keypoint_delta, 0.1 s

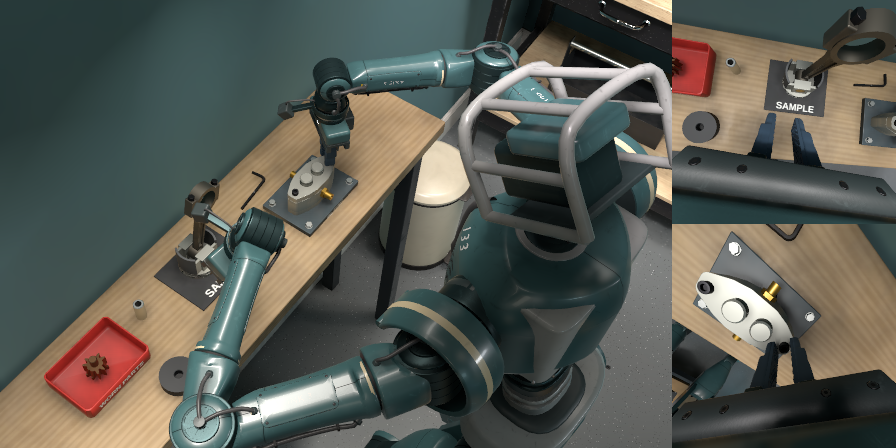R 33 1239 1065, -1 100 0, -31 0 95, 18. L -148 1174 760, -36 88 31, 65 0 76, 22. Base. Camera 1320, 3 81 58, 100 -4 0

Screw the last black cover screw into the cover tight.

R500500501517500509484500488 L500500500 B500500500
